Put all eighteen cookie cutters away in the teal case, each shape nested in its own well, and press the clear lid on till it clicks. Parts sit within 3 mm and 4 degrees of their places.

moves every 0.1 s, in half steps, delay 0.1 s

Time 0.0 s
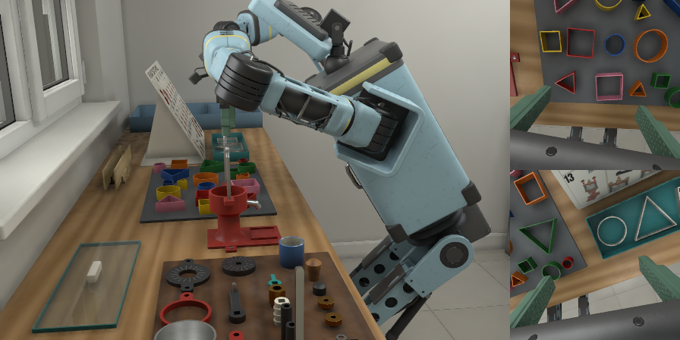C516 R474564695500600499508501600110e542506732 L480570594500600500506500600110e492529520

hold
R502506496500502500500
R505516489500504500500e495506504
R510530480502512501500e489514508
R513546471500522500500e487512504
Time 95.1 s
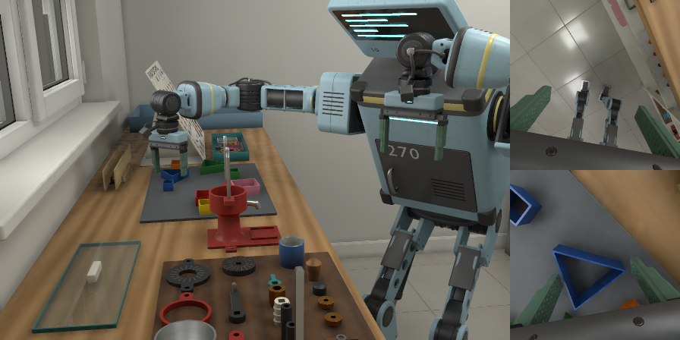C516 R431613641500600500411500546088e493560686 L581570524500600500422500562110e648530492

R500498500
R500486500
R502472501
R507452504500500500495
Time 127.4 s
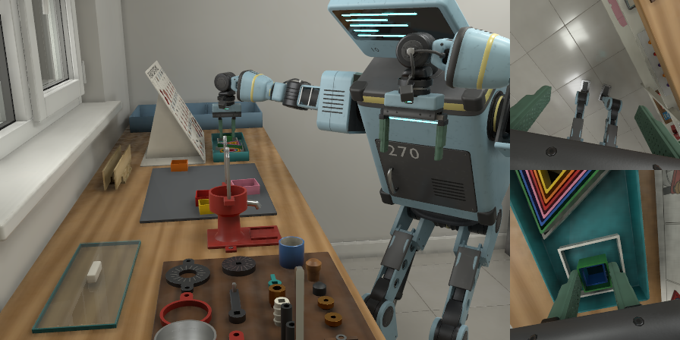C516 R469613764500600500400500491036e534567724 L581570524500600500422500562110e648530492

hold
hold
R500502500500500500510
R500500500500500500508
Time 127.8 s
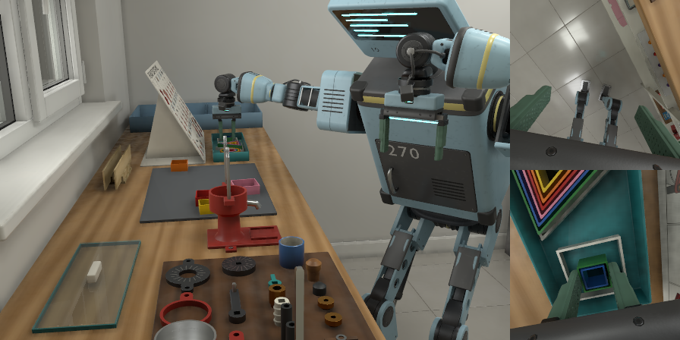C516 R469614764500600500400500491038e534567724 L581570524500600500422500562110e648530492

R500488500
R502472496
R502460483
R504456466500500500513
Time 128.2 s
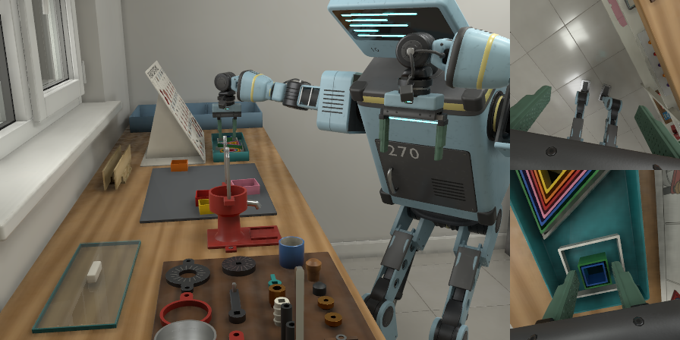C516 R469608762500600500400500491044e535565724 L581570524500600500422500562110e648530492

R508470437
R510488411
R510498397
R511498391499498497500
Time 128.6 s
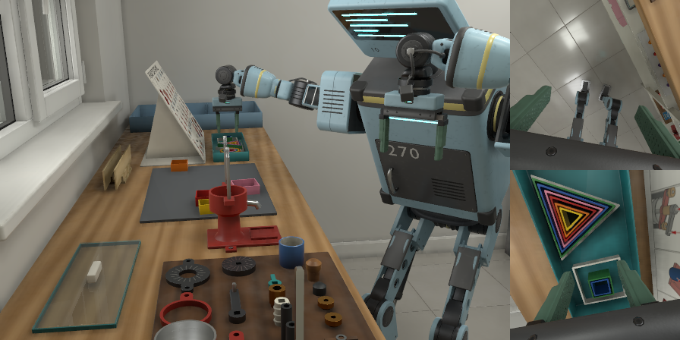C516 R471604745499600501400499491057e543568727 L581570524500600500422500562110e648530492

R510500388
R510500388e512500504
R509500390e505490503
R507500389
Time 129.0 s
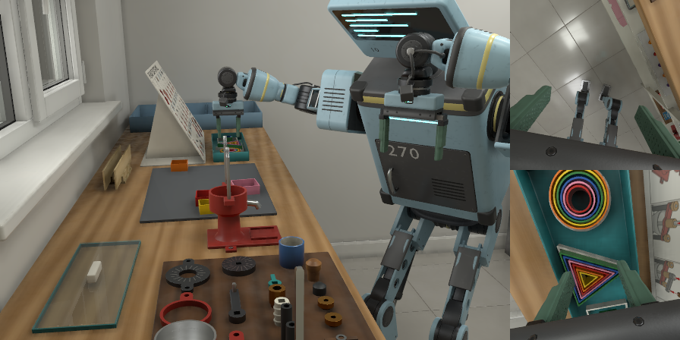C516 R472604724500600501401500490057e546569728 L581570524500600500422500562110e648530492

R506500388497498501500
R506500388
R506500388
R503500389
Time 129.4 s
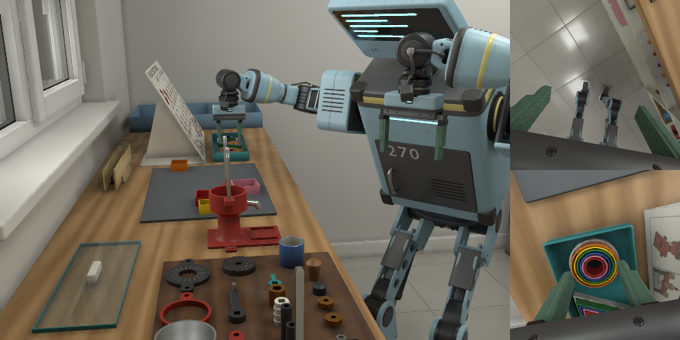C516 R474604697499600501401499489057e542571726 L581570524500600500422500562110e648530492

R501500388498498499500
R500500390
R501500388e440482476
R499500389e433482468
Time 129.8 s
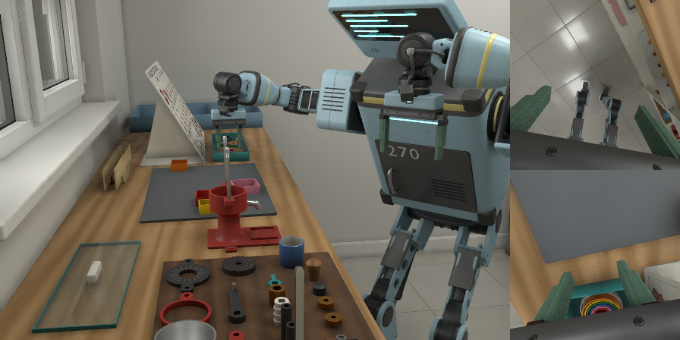C516 R474604672500600500401500488057e530569722 L581570524500600500422500562110e648530492

R498500391498498499500e430486462
R496500390
R496500390
R494498389
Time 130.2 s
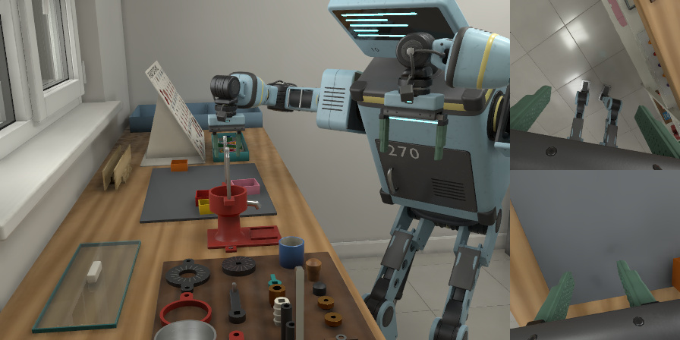C516 R474604651500600500401500488057e513565711 L581570524500600500422500562110e648530492

R493498391500498500500
R493500391
R490500392
R489498391
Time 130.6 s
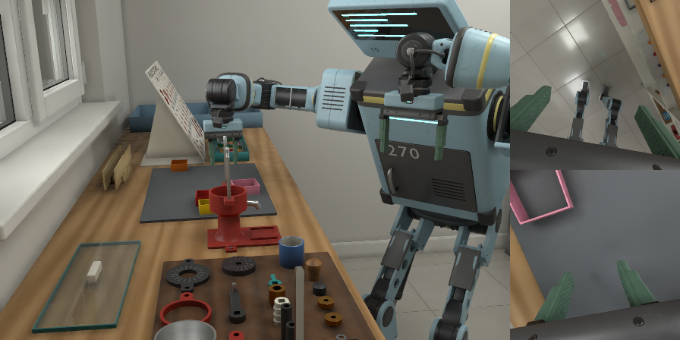C516 R472604624500600501401500487057e498560695 L581570524500600500422500562110e648530492

R489498391498498499500
R489498391
R488500393e459484405
R486500392e467490402
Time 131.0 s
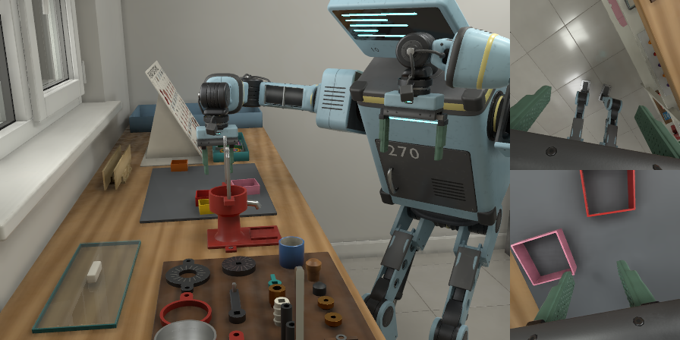C516 R469603603500600501401500486057e488555674 L581570524500600500422500562110e648530492

R486500392
R486498392
R487500399
R488502410499498502500
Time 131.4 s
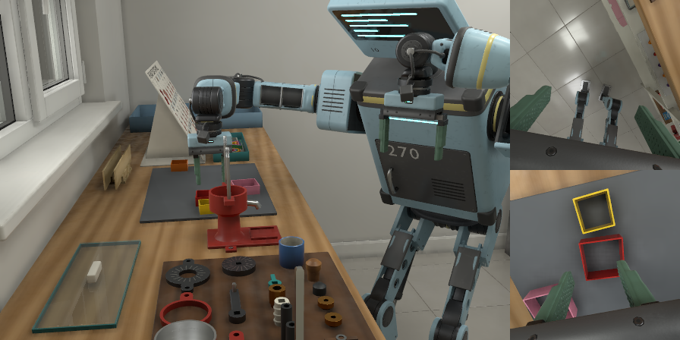C516 R466603577501600500401501486057e483552651 L581570524500600500422500562110e648530492

R492508437
R495512466
R495508488
hold
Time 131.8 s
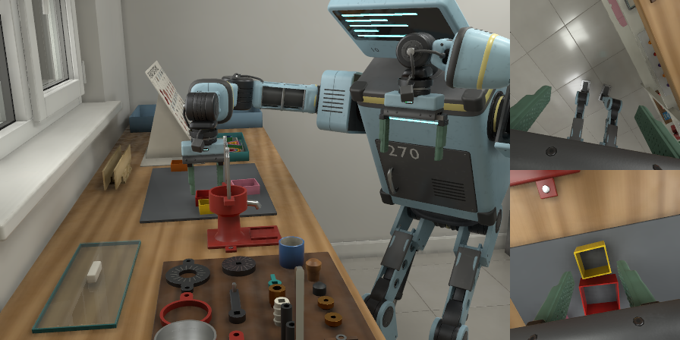C516 R464605568500600500401500485057e483552642 L581570524500600500422500562110e648530492

hold
hold
R503510499
R505518498498498499500
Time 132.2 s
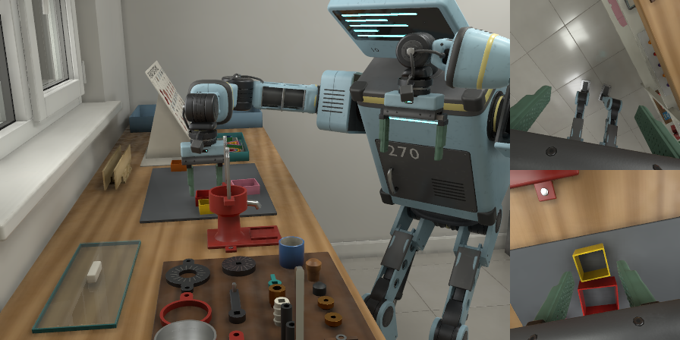C516 R464605568500600500401500485057e483552642 L581570524500600500422500562110e648530492

R504524500
R504526502
R502524501
R500520500
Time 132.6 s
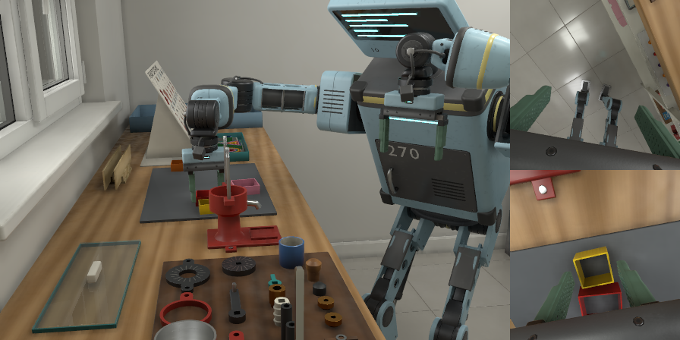C516 R465611568500600499401500484057e483554643 L581570524500600500422500562110e648530492

hold
hold
R501500498
hold
hold
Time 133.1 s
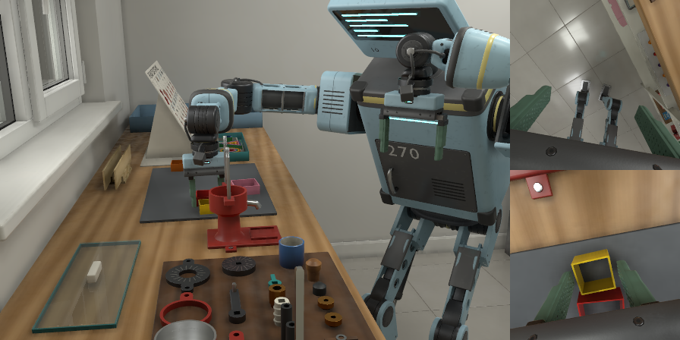C516 R465613568500600499401500484057e483554642 L581570524500600500422500562110e648530492

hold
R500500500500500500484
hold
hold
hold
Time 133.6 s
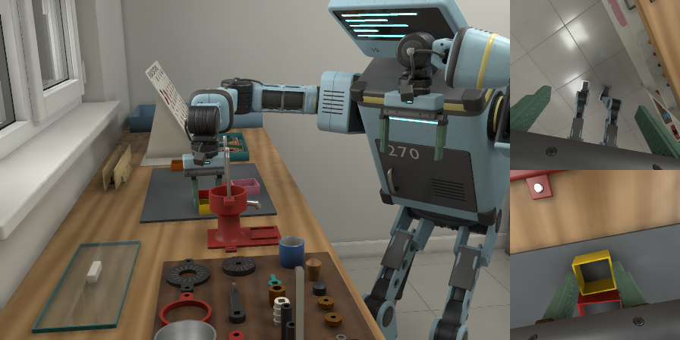C516 R465613568500600499401500484044e483554642 L581570524500600500422500562110e648530492

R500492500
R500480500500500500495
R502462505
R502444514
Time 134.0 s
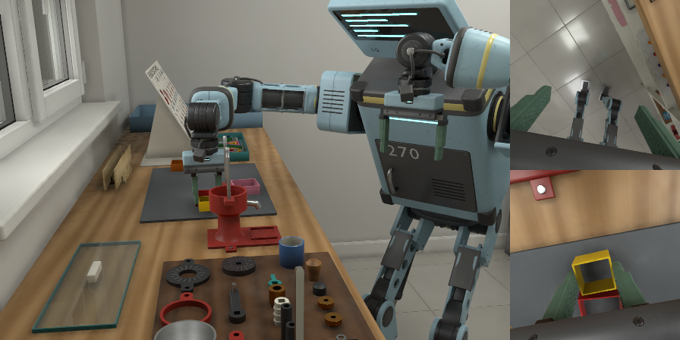C516 R465608568500600499401500484044e483552643 L581570524500600500422500562110e648530492

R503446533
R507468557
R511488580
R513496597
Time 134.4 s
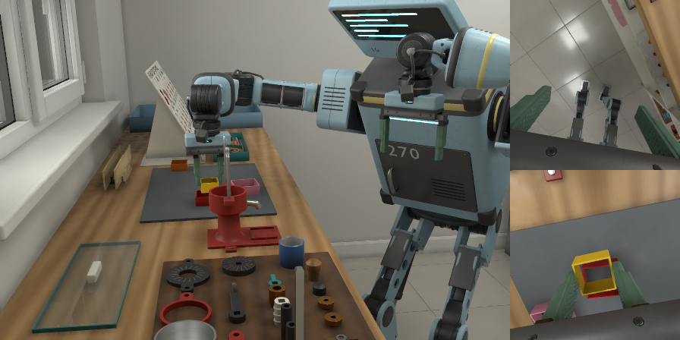C516 R467601579500600499401500484044e484550655 L581570524500600500422500562110e648530492

R513498606503502499500
R513500606
R511502605
R510500607
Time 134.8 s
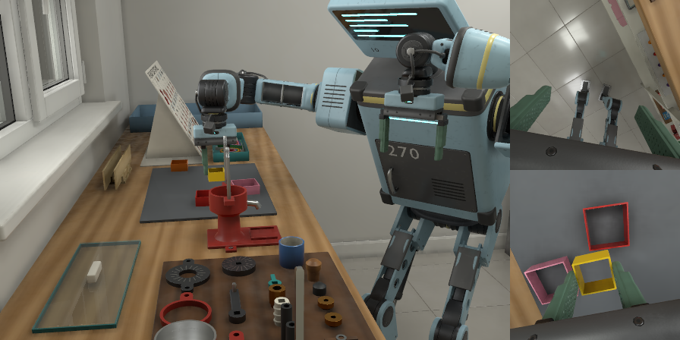C516 R470600602500600500401500485044e489553676 L581570524500600500422500562110e648530492

R510500607500502500500
R510500607
R510500607
R509500606
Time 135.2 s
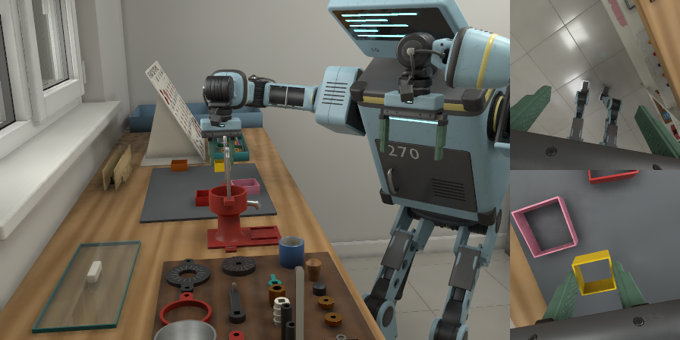C516 R473600629500600499401500486044e499561696 L581570524500600500422500562110e648530492

R506500607503502499500e560534571
R506500607e564530564
R506500607e566528559
R506500607500502500500e571524554
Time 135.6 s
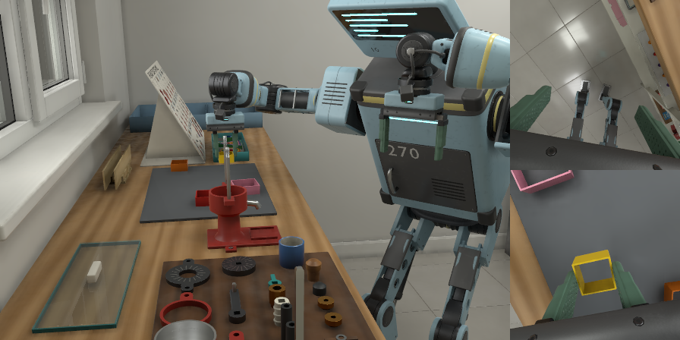C516 R474600649500600500401500487044e513568711 L581570524500600500422500562110e648530492

R504500606e573510551
R502500606e571490546
R499500607e569492540
R500498606502502501500
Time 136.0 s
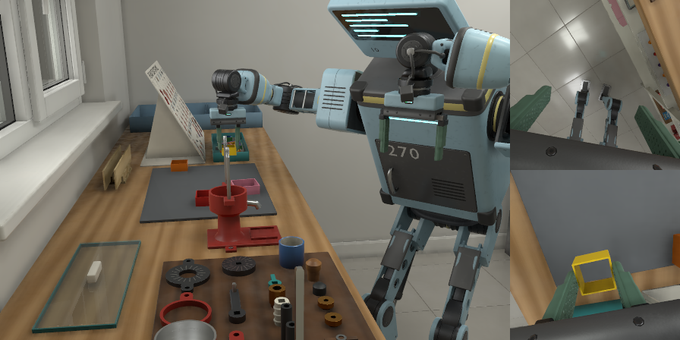C516 R475600675500600499401500488044e529569721 L581570524500600500422500562110e648530492

R499500607
R497500606e552492522
R495502605e553480520
R495500605502502501500e542480515
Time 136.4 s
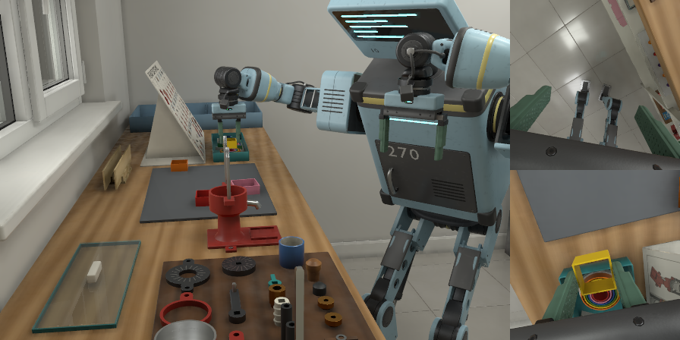C516 R474600699500600500401500489044e541568726 L581570524500600500422500562110e648530492

R494500607
R493500606500502500500
R491500605
R491500605
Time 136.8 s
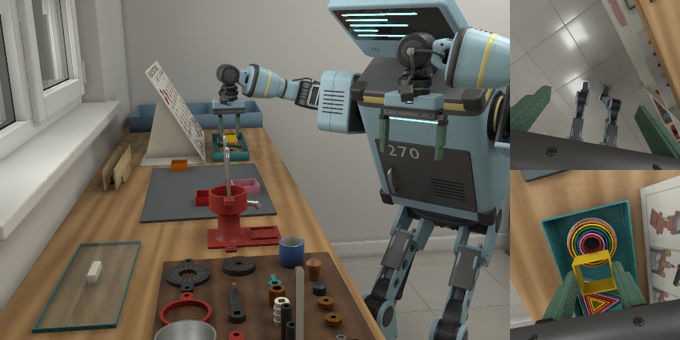C516 R473600722500600499401500490044e546566728 L581570524500600500422500562110e648530492

R491500605502502501500
R488500606
R486500605
R487500604
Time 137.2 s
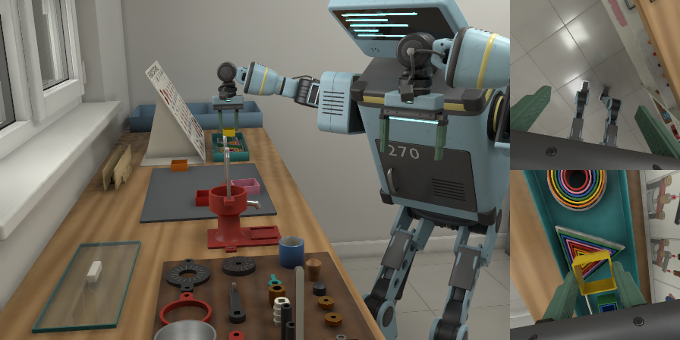C516 R471600746500600499400500491044e544564727 L581570524500600500422500562110e648530492

R487502599502502501500
R487508590
R490514567
R493520539
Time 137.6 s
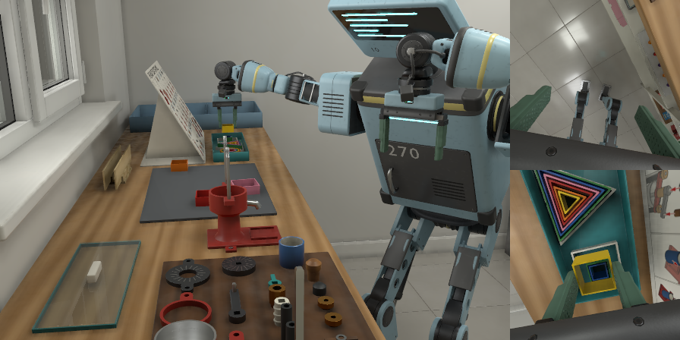C516 R469602763500600499400500491044e535560724 L581570524500600500422500562110e648530492

R496518516
R496510503
hold
hold
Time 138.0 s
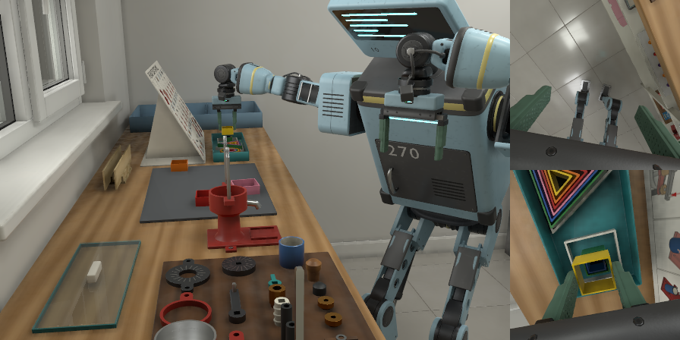C516 R469604764500600500400500491044e534561724 L581570524500600500422500562110e648530492

hold
R498510499
R498518499
R500522500
R500522500
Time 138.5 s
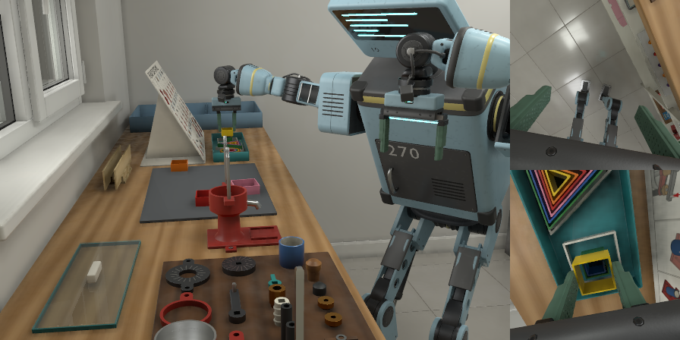C516 R469607764500600500400500491044e534562724 L581570524500600500422500562110e648530492

R500524500
R500522500
R500520500
R500516500
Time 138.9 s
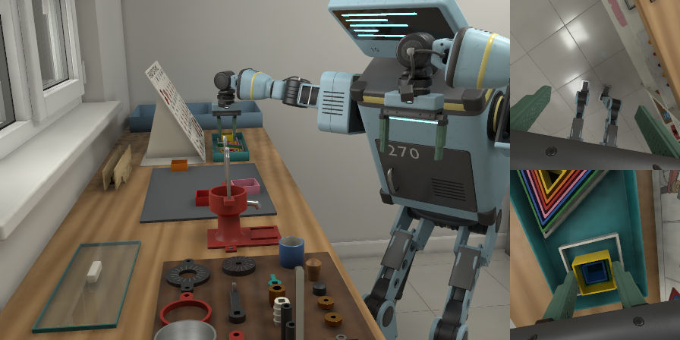C516 R469612764500600500400500491044e534565724 L581570524500600500422500562110e648530492

R500510500
hold
hold
R500500500500498500510
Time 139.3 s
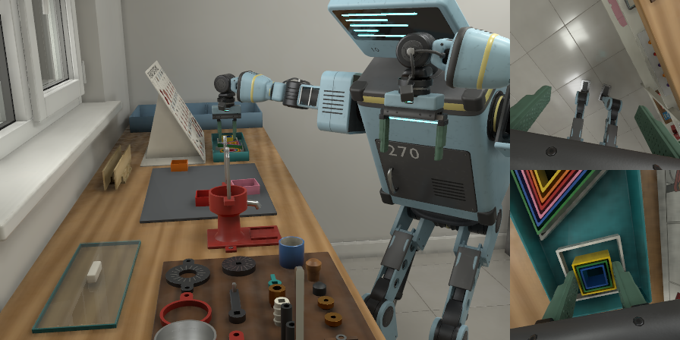C516 R469614764500600500400500491044e534565724 L581570524500600500422500562110e648530492

R500500500500498500508
R500500500500500500500
hold
R500494500
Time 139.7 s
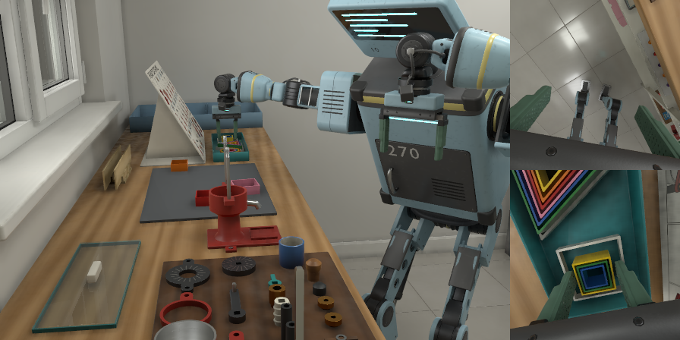C516 R469614764500600500400500491052e534565724 L581570524500600500422500562110e648530492

R500482500
R499466493
R497456480500502500500
R496462469500508500513
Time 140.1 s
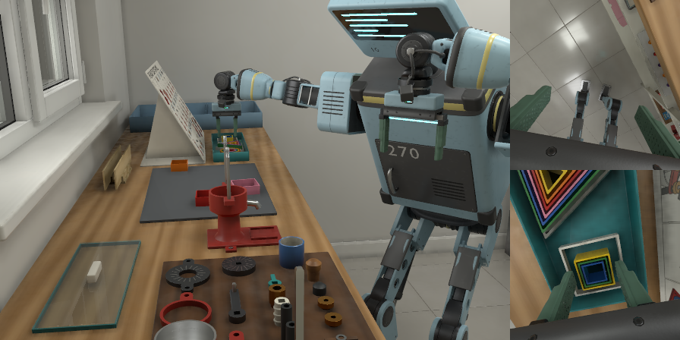C516 R468607762500600500400500491052e535563724 L581570524500600500422500562110e648530492

R497480462500518500500
R500494457500528500500
R500500453500534500500
R503500450498536499500
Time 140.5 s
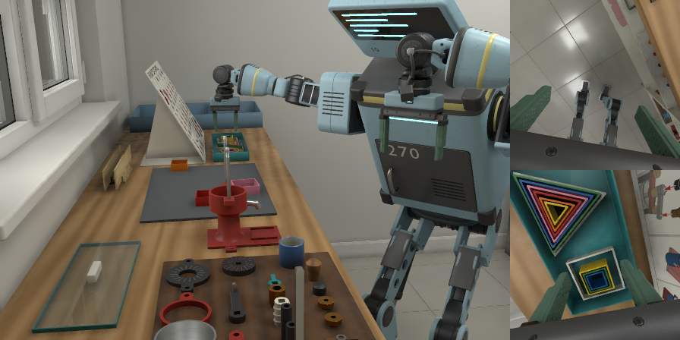C516 R468604752500600501401500510065e539564726 L581570524500600500422500562110e648530492

R507500452498536499500
R509500453498536499500
R511500452498538499500
R511500452500538500500
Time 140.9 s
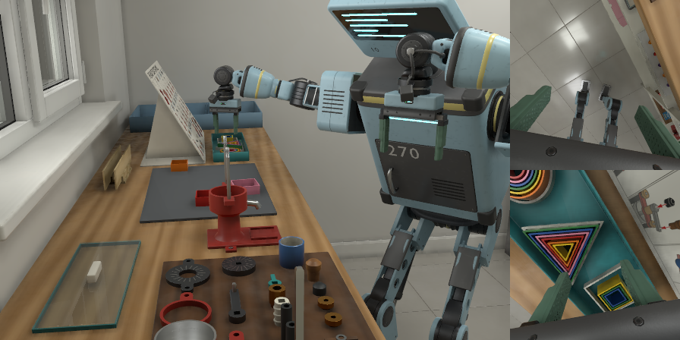C516 R469604743500600500406500534065e543568727 L581570524500600500422500562110e648530492

R513500453500538500500
R515498454498536499500
R516498452498536499500
R516500452500538500500e517492506
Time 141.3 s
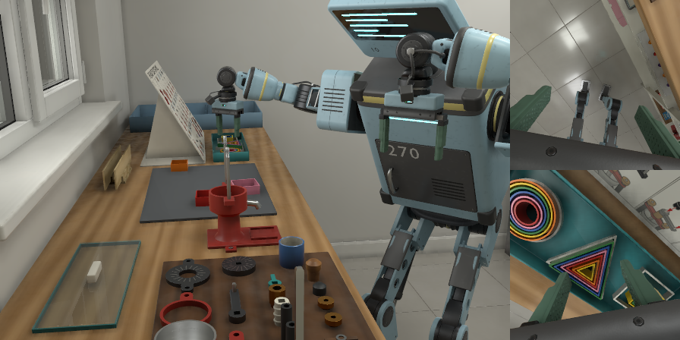C516 R472604733500600500419500559065e546571727 L581570524500600500422500562110e648530492

R518500453500538500500e521486506
R519500454498536499500e516496504
R517500455498536499500
R517500455498538499500
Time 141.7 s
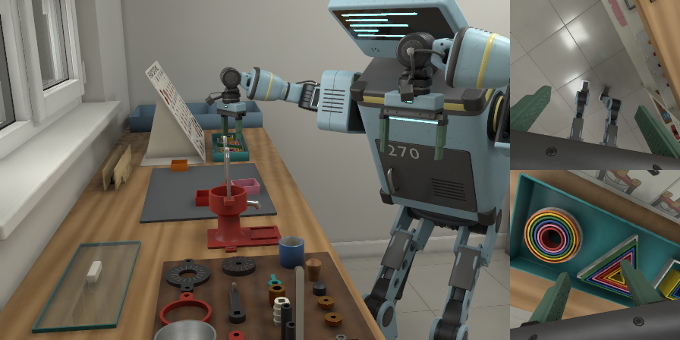C516 R476604722500600501439500579065e550570728 L581570524500600500422500562110e648530492

R517500455499538502500
R517500455500538500500
R518500453498536499500e507488504
R516500452498536499500e507474504
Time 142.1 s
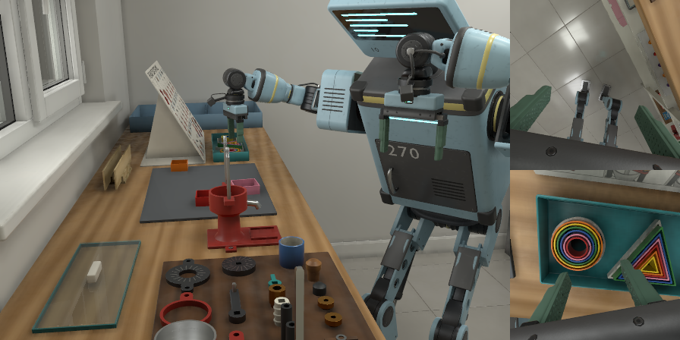C516 R480604711500600500467500594065e551570729 L581570524500600500422500562110e648530492

R515498454500538500500
R513498453500538500500
R511500452498536499500
R507500452498536499500
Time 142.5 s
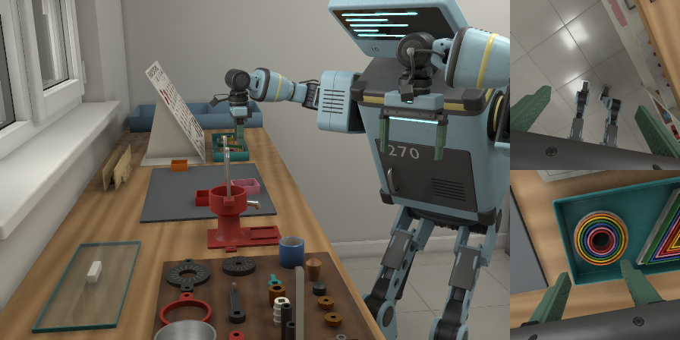C516 R483604702500600501491499600065e551569729 L581570524500600500422500562110e648530492

R505500451500538500500
R501500451500538500500
R496500451497536501500
R489500452497536501500
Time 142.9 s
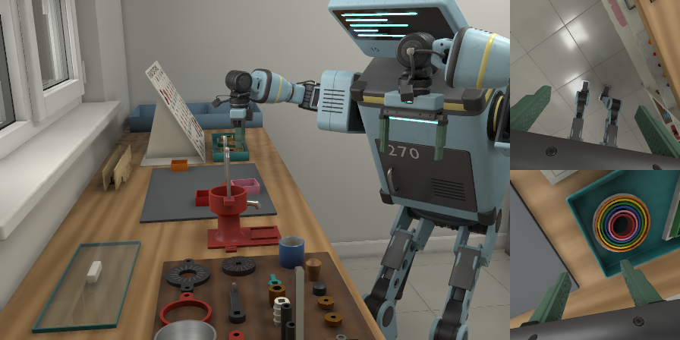C516 R483604691500600501519499598065e546569728 L581570524500600500422500562110e648530492

R483500455500538500500
R475500458500538500500
R467500463500538500500
R463500467500536500500
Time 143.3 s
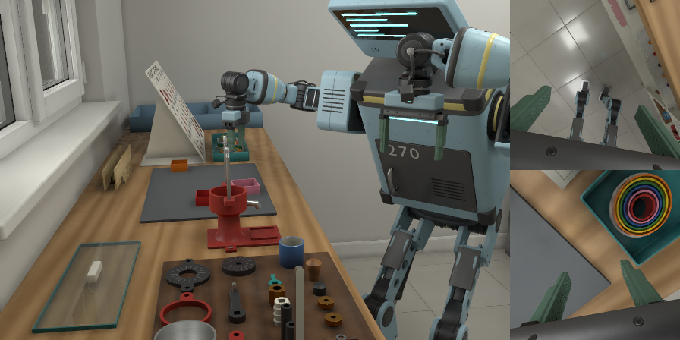C516 R479604681500600500546500589065e537568725 L581570524500600500422500562110e648530492

R461500471500536500500
R459498475500538500500
R456498477499538502500
R454500481499536502500
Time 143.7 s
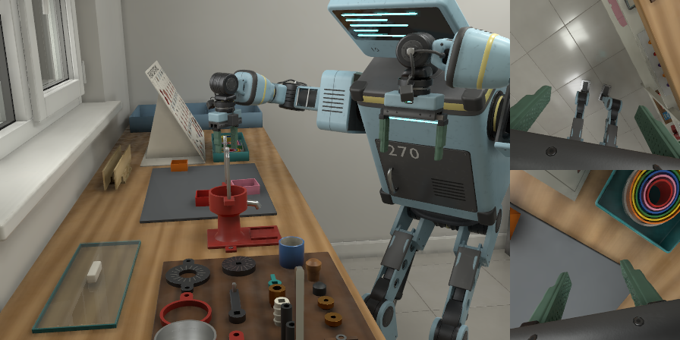C516 R468604675500600500572499570065e527566721 L581570524500600500422500562110e648530492

R455500483500536500500
R454500485500536500500
R453500487499536502500
R452498489499538502500
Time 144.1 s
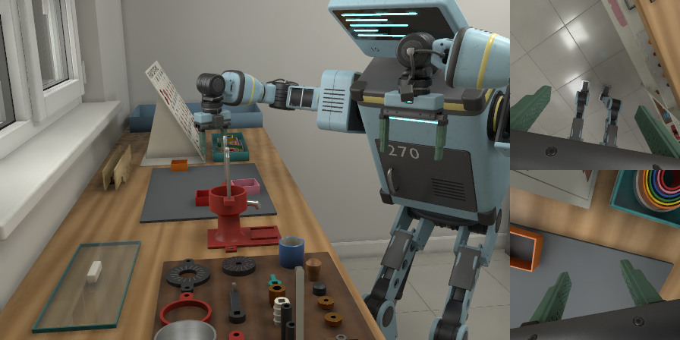C516 R460604672501600500586499550065e519565715 L581570524500600500422500562110e648530492

R452498489500538500500
R452500489500536500500
R452500489499536502500
R449500490499532502500
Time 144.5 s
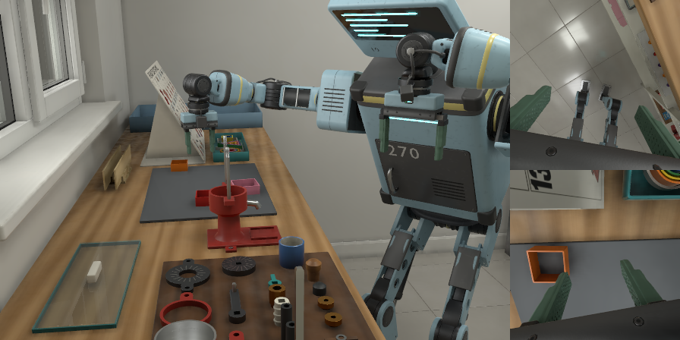C516 R449604669501600500597499524065e511563709 L581570524500600500422500562110e648530492

R444500491500524500500
R447504493500516500500
R462512494
R479512496
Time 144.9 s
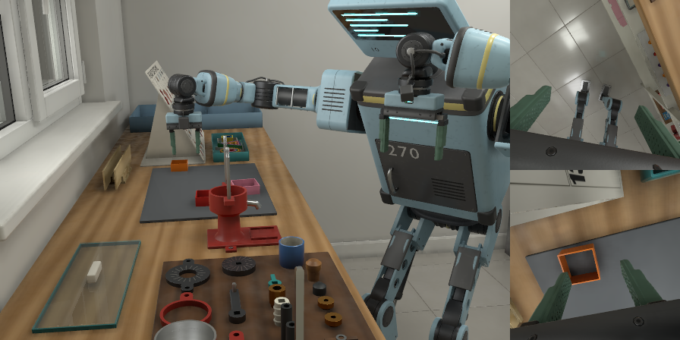C516 R438604668501600500600499508065e504562703 L581570524500600500422500562110e648530492

R492506498502500501500
hold
hold
R494506499
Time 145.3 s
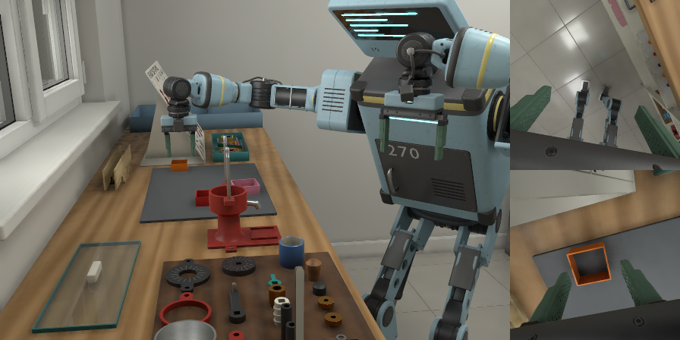C516 R436606667501600500600499508065e503562702 L581570524500600500422500562110e648530492

R487512498
R491522500
R496528500
R500526500
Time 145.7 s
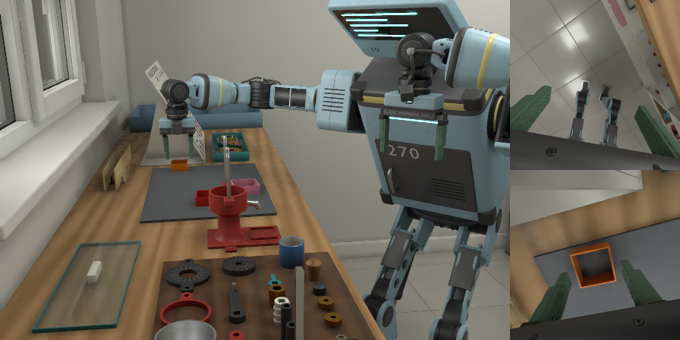C516 R434609667500600500600499508065e503562701 L581570524500600500422500562110e648530492

R500520500499500502500
R500512500
hold
hold
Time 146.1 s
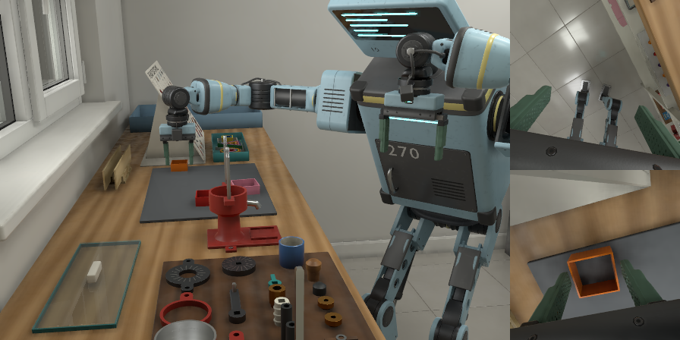C516 R434613667500600500600500508065e503562701 L581570524500600500422500562110e648530492

hold
R500500500500500500484
hold
hold
hold
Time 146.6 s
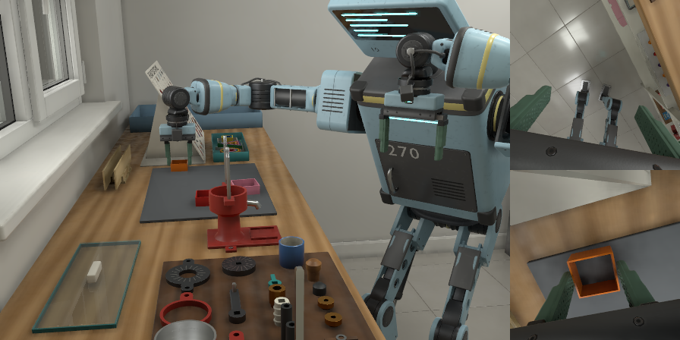C516 R434613667500600500600500508053e503562701 L581570524500600500422500562110e648530492

R500492500
R502480501500500500495
R510462498
R527446496
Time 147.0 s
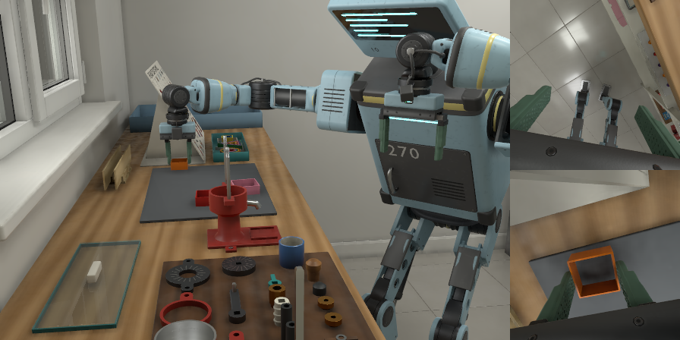C516 R435610667500600500600500508052e503562702 L581570524500600500422500562110e648530492

R550440499
R576442505
R590448517
R591452533
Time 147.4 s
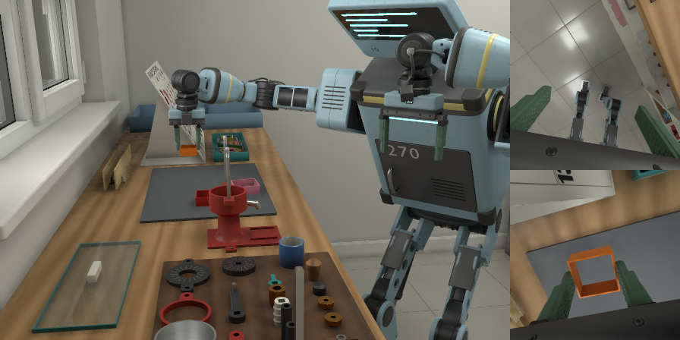C516 R450596668499600500600501508052e511565709 L581570524500600500422500562110e648530492

R583464554e560510549
R573484573e575498554
R561500587e580500550
R547508596e576506541
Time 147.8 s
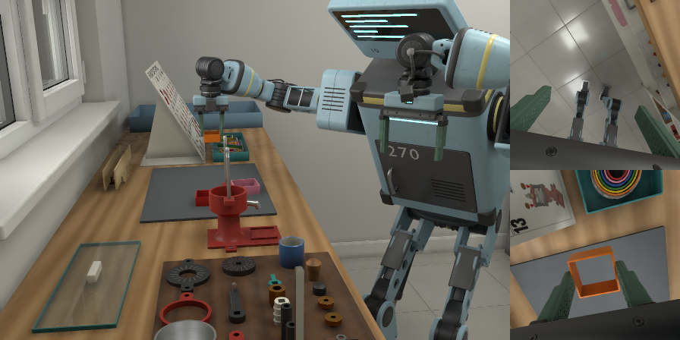C516 R464591680499600500600501508052e526566720 L581570524500600500422500562110e648530492

R533514602e574492536 Le500500500
R521514608501498498500e569488528
R512512607e549494518
R505510608e537500512
